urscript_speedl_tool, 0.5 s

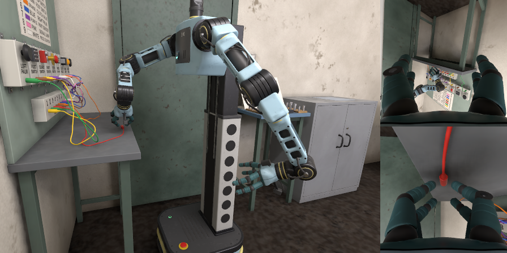R -339 242 1074, -29 70 65, -92 -1 -40, 26, tips 19 -21 131, 19 21 131, -19 21 131, -19 -21 131. L 200 378 752, -84 39 38, -36 13 -92, 112, tips 19 66 131, 19 -66 131, -19 -66 131, -19 66 131. Base. Camera 1101, 1 24 97, 100 -2 0

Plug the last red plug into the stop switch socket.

speedl(in_tool([0.018, -0.002, 0.018, 0.00, -0.04, 0.00]), a=5) # right
rq_move(196) # right
set_thumb([0.000, 0.000, 0.000]) # right
set_index([0.000, 0.000, 0.000]) # right
set_middle([0.000, 0.000, 0.000]) # right
set_ring([0.000, 0.000, 0.000]) # right
speedl(in_tool([0.000, -0.001, 0.000, 0.00, 0.00, 0.00]), a=5) # left
rq_move(0) # left
set_thumb([0.000, 0.000, 0.000]) # left
set_index([0.000, 0.000, 0.000]) # left
set_middle([0.000, 0.000, 0.000]) # left
set_ring([0.000, 0.000, 0.000]) # left
set_base([0.000, 0.000, 0.000])
